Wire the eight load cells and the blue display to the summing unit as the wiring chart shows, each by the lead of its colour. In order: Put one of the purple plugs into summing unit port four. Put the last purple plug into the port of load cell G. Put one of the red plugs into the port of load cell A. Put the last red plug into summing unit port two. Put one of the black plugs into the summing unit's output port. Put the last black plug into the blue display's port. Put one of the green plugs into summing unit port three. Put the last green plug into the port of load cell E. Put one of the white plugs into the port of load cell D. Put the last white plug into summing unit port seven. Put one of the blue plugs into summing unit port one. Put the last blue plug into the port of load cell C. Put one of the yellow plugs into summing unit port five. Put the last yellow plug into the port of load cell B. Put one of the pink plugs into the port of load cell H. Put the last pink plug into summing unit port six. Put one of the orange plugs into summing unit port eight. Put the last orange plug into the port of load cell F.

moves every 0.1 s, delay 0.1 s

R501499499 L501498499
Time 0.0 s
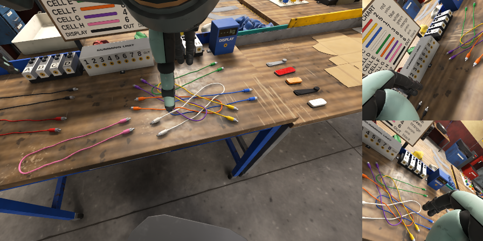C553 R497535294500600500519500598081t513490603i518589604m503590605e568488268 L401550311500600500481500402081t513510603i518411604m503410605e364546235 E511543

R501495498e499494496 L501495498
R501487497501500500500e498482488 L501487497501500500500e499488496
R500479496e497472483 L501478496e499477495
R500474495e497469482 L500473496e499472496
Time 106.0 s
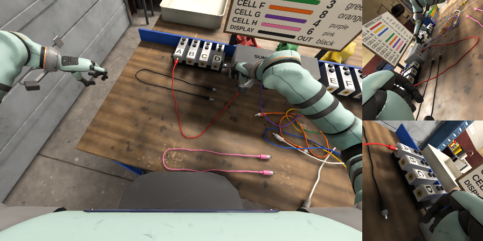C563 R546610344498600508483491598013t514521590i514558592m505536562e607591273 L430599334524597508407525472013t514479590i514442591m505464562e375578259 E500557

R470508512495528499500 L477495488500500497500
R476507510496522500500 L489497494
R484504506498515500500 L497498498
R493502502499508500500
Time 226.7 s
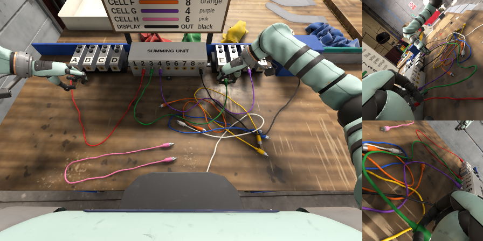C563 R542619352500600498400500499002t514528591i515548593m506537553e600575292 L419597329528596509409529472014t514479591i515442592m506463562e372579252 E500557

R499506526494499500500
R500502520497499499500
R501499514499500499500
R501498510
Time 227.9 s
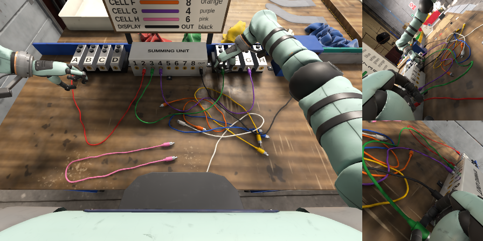C563 R542622369500599488400500497002t518529591i515548593m506537553e574568308 L419597330528596509409530472014t514479591i515442592m506463562e373579254 E500557

R501499496
hold
R502499497
hold
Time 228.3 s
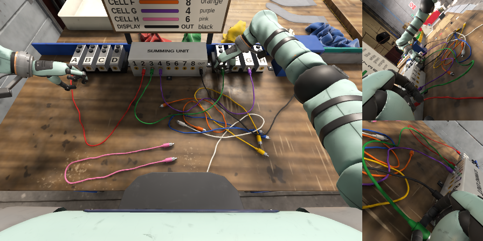C563 R542622367501599488400500497001t517529591i515548593m506537553e578569305 L419597330528596509409529472014t514479591i515442592m506463562e373579252 E500557

hold
R501499498t501517490i504483488
Rt500506497i501493497
Rt500499500i500501500
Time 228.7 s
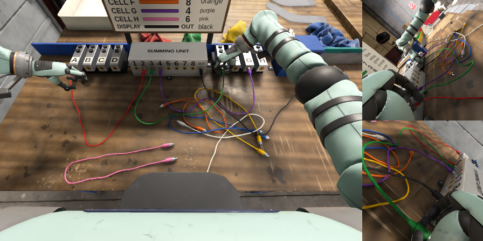C563 R542622367501599488400500498002t516529591i515548593m506537553e578569305 L419597329528596509409529472014t514479591i515442592m506463562e373578252 E500557

Rt500499500
Rt500498500i500502500
Rt500498500i500502500
Rt500494501i499506499m500500501
Rt499494500i499506499m500499505
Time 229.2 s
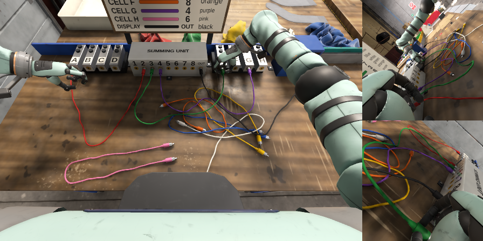C563 R542622367501599488400500498005t516526591i515551593m506537553e578569305 L419597329528596509409529472014t514479591i515442592m506463562e373578252 E500557

Rt499497499i500504498m500500505
Rt499501499i500501499m500500505
R501496497m500500505
R501486493i500499500
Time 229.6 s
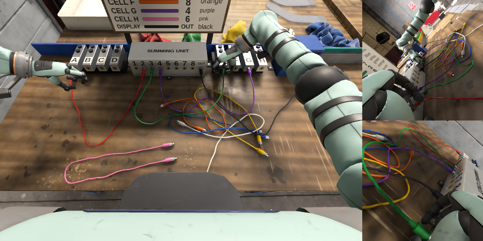C563 R542622367501599488400500498012t515522591i515556591m506537558e578569305 L419597329528596509409529472014t514479591i515442592m506463562e373578252 E500557

R501476487502500500500t499498500i500502500
R499473473506498501500
R494475459509495501500m500500501
R481485454507486501500
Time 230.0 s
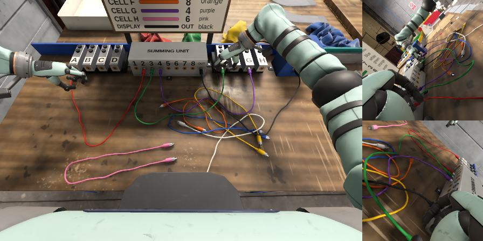C563 R542614361501600493400501497012t514522590i514557591m506537562e590570300 L419597329528596509409530472014t514479591i515442592m506463562e373578252 E500557

R468495456503477502500
R460501459500472501500
R456504461499470500500
R456504461499469501500
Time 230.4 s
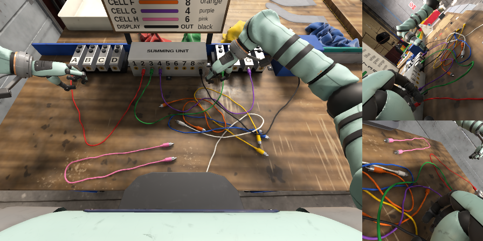C563 R529611343501600501405501468013t514521590i514558591m506536562e595573297 L419597329528596509409529472014t514479591i515442592m506463562e372579252 E500557

R458504461499469501500
R459504461500470500500
R461503463500472500500
R469502470499477500500
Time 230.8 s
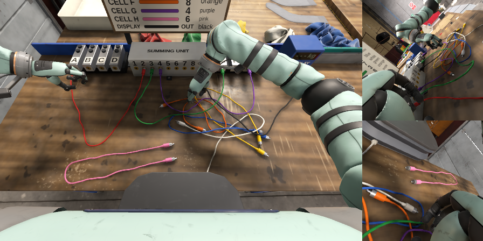C563 R511614326500600501430501429013t514521590i514558591m506536562e582575301 L419597329528596509409529472014t514479591i515442592m506463562e373578252 E500557

R479501479499484500500
R489500489500492501500
hold
hold
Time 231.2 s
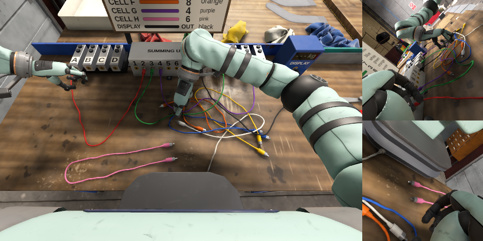C563 R500615317500600500450500413013t514521590i514558591m506536562e573575304 L419597329528596509409530472014t514479591i515442592m506463562e373578252 E500557

hold
R501508495500499500500
R501519491
R502524489500498500500
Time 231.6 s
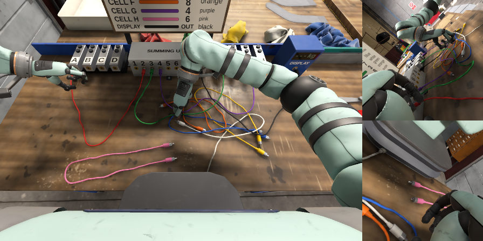C563 R500616316500600500451500413013t514521590i514558591m506536562e572577304 L419597329528596509409529472014t514479591i515442592m506463562e373578252 E500557

R503526489500497500500
R502522492
R501516495
R501514497
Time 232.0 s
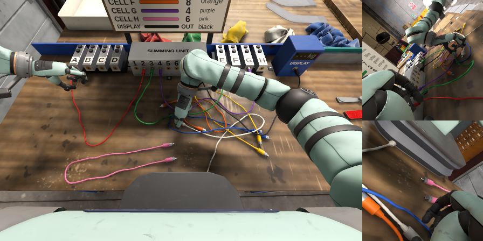C563 R501627313500600500453500411013t514521590i514558591m506536562e572584300 L419597329528596509409529472014t514479591i515442592m506463562e373578252 E500557

R501512499
R501507499
hold
hold
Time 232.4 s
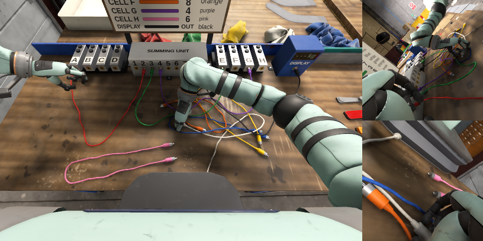C563 R501633312500600500453500412014t514521590i514558591m506536562e572587298 L419597329528596509409529472014t514479591i515442592m506463562e373578252 E500557

Rt501503500i500497500
Rt501505500i500495500
hold
Ri501495500
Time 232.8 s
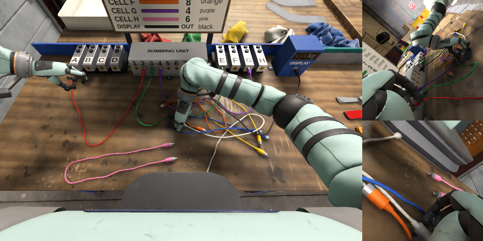C563 R501633312500600500453500412012t514522591i514556592m506536562e572587298 L419597329528596509409529472014t514479591i515442592m506463562e373578252 E500557

Ri500495500
Ri500495500
Rt500503500i500495500
Rt500503500i501495500
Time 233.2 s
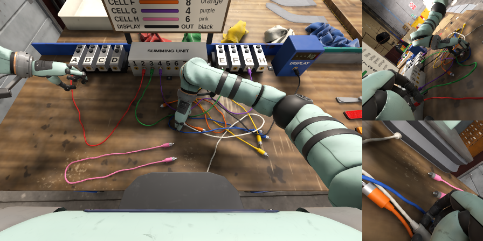C563 R501633312500600500453500412006t515525591i515550592m506536562e572587298 L419597329528596509409529472014t514479591i515442592m506463562e373579252 E500557

R501499499t500500499i500499500
Rt501508496i502492495m500500499
Rt502517491i503485489m500500497
Rt503522488i505481485
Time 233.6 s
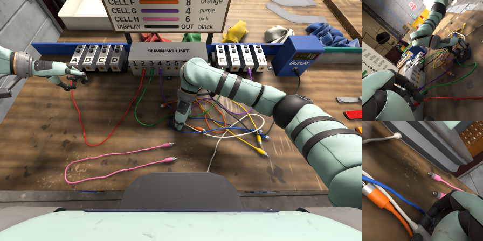C563 R501633312500600500453500412004t515525590i516548592m506536562e572587298 L419597329528596509409529472014t514479591i515442592m506463562e373579252 E500557

Ri504481486m500500497
Rm500500497
hold
Ri505480486m500500497
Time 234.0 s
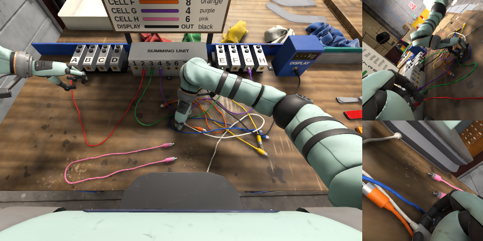C563 R501633312500600500453500412002t515527590i515547592m506537559e572587298 L419597329528596509409529472014t514479591i515442592m506463562e373578252 E500557

Rt503521488
hold
Rt503522487i505480484m500500498
R501492499
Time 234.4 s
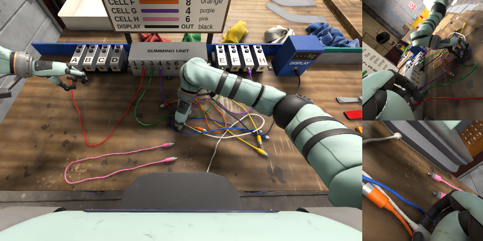C563 R501633312500600500453500412002t515527590i515547592m506537556e572587298 L419597329528596509409529472014t514479591i515442592m506463562e373578252 E500557

R501482499
R501470499i505479484m500501498
R502459500500501501500
R503449501503506505500
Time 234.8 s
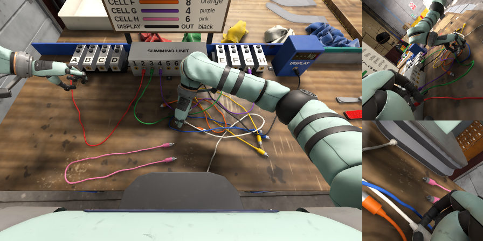C563 R501625312500600500453500412002t515527590i515547592m506537554e573582300 L419597329528596509409529472014t514479591i515442592m506463562e373578252 E500557

R505442502506512510500
R507439503508516513500e530487496
R508438503510518515500e529490493
R507438503512519515500e527488493
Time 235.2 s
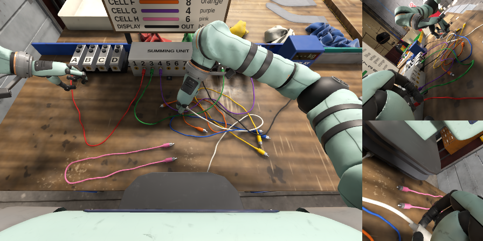C563 R502601314488599510440501420002t515527591i515547593m506538553e583574302 L419597329528596509409530472014t514479591i515442592m506463562e373578252 E500557

R507438504514520514500e525484494
R506438504515520513500e520481496
R506438503515519512500e515477499
R506438503516519510500e512472501
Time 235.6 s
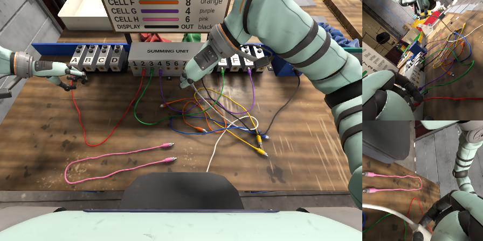C563 R504575316475590536419501441002t515527591i515547593m506538553e594567299 L419597329528596509409530472014t514479591i515442592m506463562e373579252 E500557

R506438503516518509500
R506440502515515508500
R507446501514512506500
R507450501512510505500e500470501
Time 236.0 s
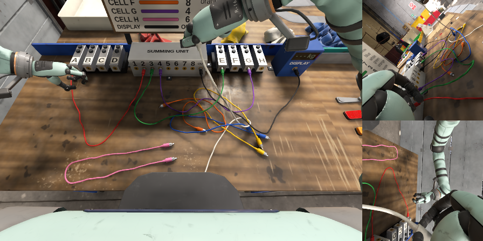C563 R506548319477575562406501465002t515527591i515547593m506538553e598552300 L419597329528596509409530472014t514479591i515442592m506463562e373579252 E500557

R506454501511508504500
R506456501510507503500
R508456500510506502500
R508456499509505502500
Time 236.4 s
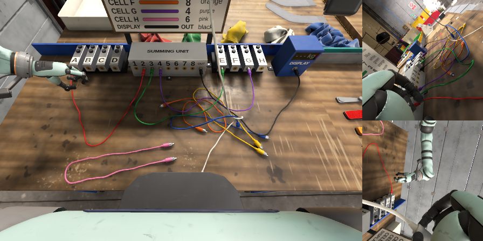C563 R509527320482562576403500477002t515527591i515547593m506538553e599538300 L419597330528596509409529472014t514479591i515442592m506463562e373579252 E500557

R508456499509505502500
R508456499509505502500e496476497
R508456499509504501500e496479497
R508457500509504501500e496479496
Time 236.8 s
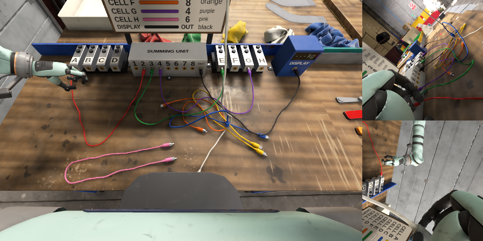C563 R512508321487551585401500485002t515527591i515547593m506538553e598526298 L419597330528596509409529472014t514479591i515442592m506463562e373579252 E500557

R508456500509505501500e495479496
R508456499509505501500
R508456498509504501500
R508456499509504501500
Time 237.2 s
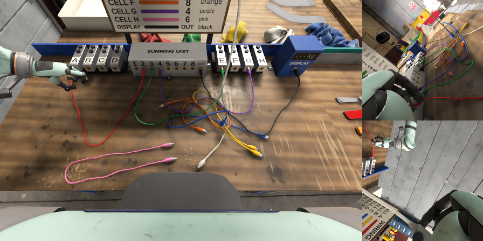C563 R516489321492540591400500491002t515527591i515547593m506538553e596515295 L419597330528596509409529472014t514479591i515442592m506463562e373579252 E500557

R507456499509504501500
R506458499509503501500
R506460499508503500500
R505466499506502500500
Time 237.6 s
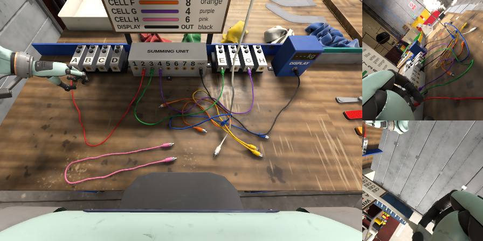C563 R518470322497528596400500497002t515527591i515547593m506538553e592506293 L419597330528596509409529472014t514479591i515442592m506463562e373579252 E500557

R503474498505501501500e489491500
R502479498504501501500
R503480499503501500500
R503479499503501500500
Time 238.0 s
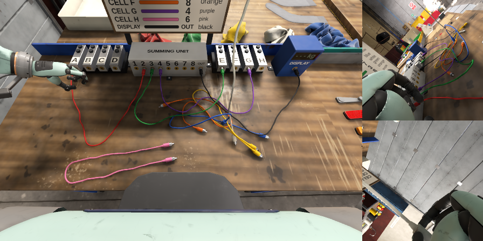C563 R520457322499521598400500499002t515527591i515547593m506538553e588500292 L419597330528596509409529472014t514479591i515442592m506463562e373579252 E500557

R502479498504501500500
R502479498
R502479498503500501500
R501479498503500501500
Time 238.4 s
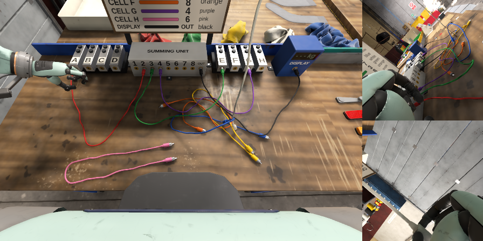C563 R520448322500517598400501500002t515527591i515547593m506538553e584496290 L419597330528596509409529472014t514479591i515442592m506463562e373579252 E500557

R502479498503500500500
R502480498503500500500
R501481498
R501486498502500500500
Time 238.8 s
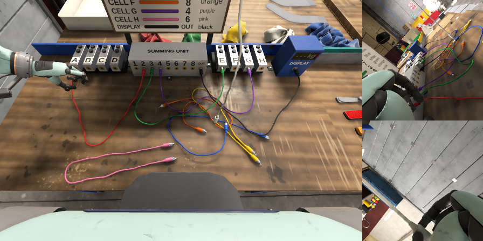C563 R520440322500514599400500500002t515527591i515547593m506538553e580492288 L419597330528596509409529472014t514479591i515442592m506463562e373579252 E500557

hold
hold
hold
hold
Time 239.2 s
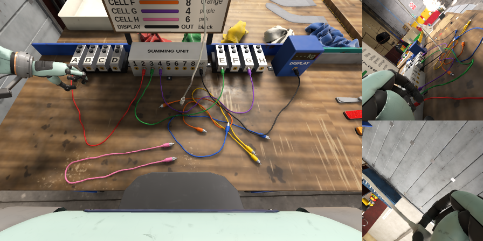C563 R520437322500512599400501500002t515527591i515547593m506538553e579490287 L419597330528596509409529472014t514479591i515442592m506463562e373579252 E500557

hold
R502498498
R503498498
hold
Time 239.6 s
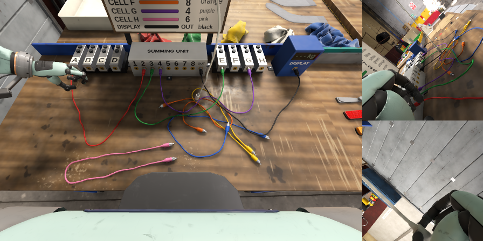C563 R520437322500512599400500500002t515527591i515547593m506538553e579490287 L419597330528596509409529472014t514479591i515442592m506463562e373579252 E500557

R502499498
hold
hold
hold
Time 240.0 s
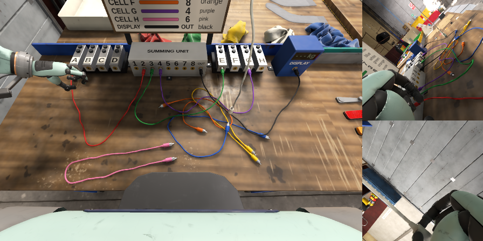C563 R520437322500512599400500500002t515527591i515547593m506538553e579490287 L419597330528596509409529472014t514479591i515442592m506463562e373579252 E500557

hold
hold
hold
hold
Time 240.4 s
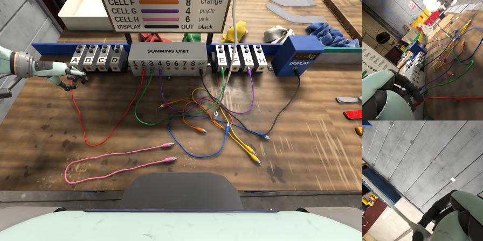C563 R520436322500512599400500500002t515527591i515547593m506538553e579490287 L419597330528596509409529472014t514479591i515442592m506463562e373579252 E500557

hold
hold
hold
hold
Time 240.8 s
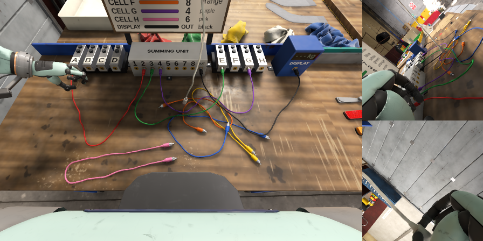C563 R520437322500512599400500500002t515527591i515547593m506538553e579490287 L419597330528596509409529472014t514479591i515442592m506463562e373579252 E500557

hold
hold
hold
hold
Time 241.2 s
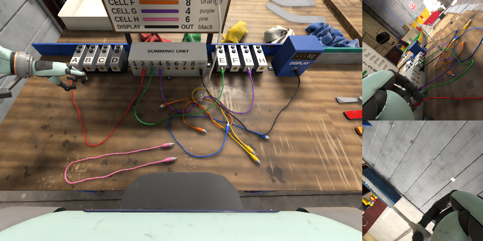C563 R520437322500512599400500500002t515527591i515547593m506538553e579490287 L419597330528596509409529472014t514479591i515442592m506463562e373579252 E500557

hold
hold
hold
hold
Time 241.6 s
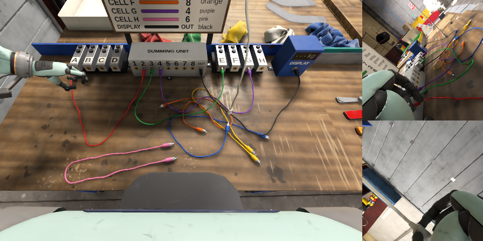C563 R520437322500512599400500500002t515527591i515547593m506538553e579490287 L419597330528596509409529472014t514479591i515442592m506463562e373579252 E500557

hold
hold
hold
hold
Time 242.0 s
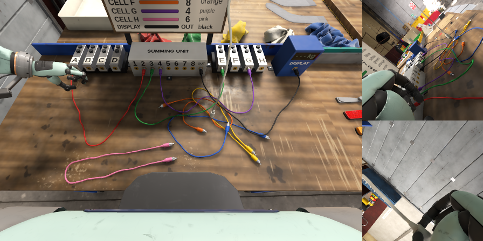C563 R520437322500512599400500500002t515527591i515547593m506538553e579490287 L419597330528596509409529472014t514479591i515442592m506463562e373579252 E500557

hold
hold
hold
hold
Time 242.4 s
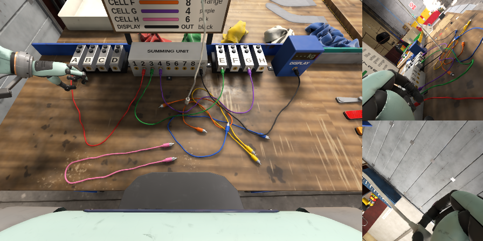C563 R520437322500512599400500500002t515527591i515547593m506538553e579490287 L419597330528596509409529472014t514479591i515442592m506463562e373579252 E500557

hold
hold
hold
hold
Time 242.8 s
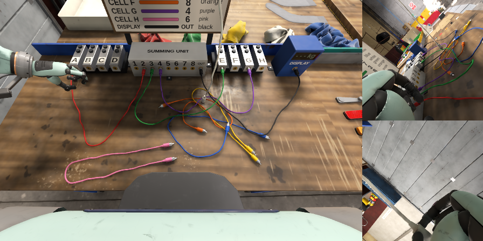C563 R520437322500512599400500500002t515527591i515547593m506538553e579490287 L419597330528596509409529472014t514479591i515442592m506463562e373579252 E500557

hold
hold
hold
hold
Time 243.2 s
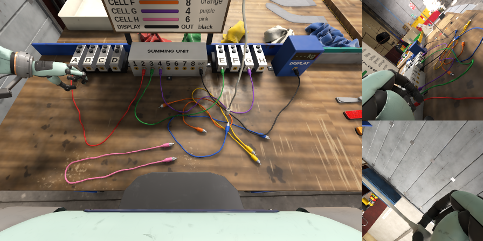C563 R520437322500512599400500500002t515527591i515547593m506538553e579490287 L419597330528596509409529472014t514479591i515442592m506463562e373579252 E500557

hold
hold
hold
hold
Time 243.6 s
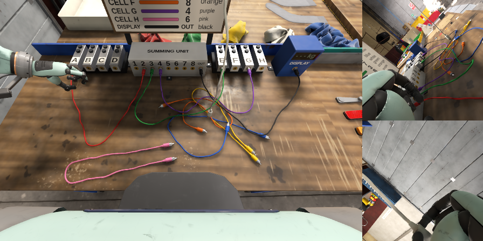C563 R520437322500512599400500500002t515527591i515547593m506538553e579490287 L419597330528596509409529472014t514479591i515442592m506463562e373579252 E500557

hold
hold
hold
hold
